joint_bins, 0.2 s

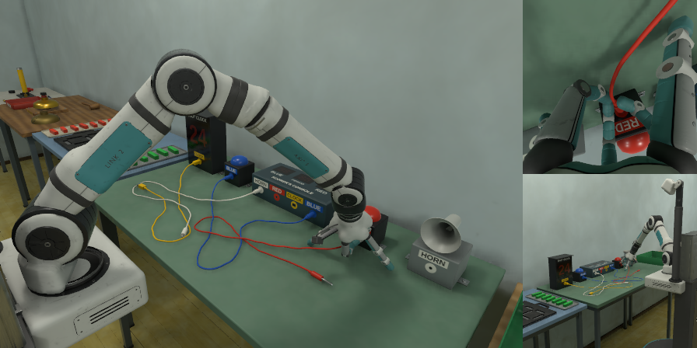R joints 32 38 92 34 34 -73, 666 -281 28, 45 10 -89, 86 24 46, 4, tips 0 -7 135, 106 -35 135, 16 8 129, -5 3 135, -107 -35 135. Torso joints 562. Base. Camera -66 -647 582, 65 64 -41, 70 -71 2

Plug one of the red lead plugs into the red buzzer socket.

127 130 124 126 129 131 0 128 128 128 128 128 128 128 128 128 128 129 128 128 128 128 128 128 128 128
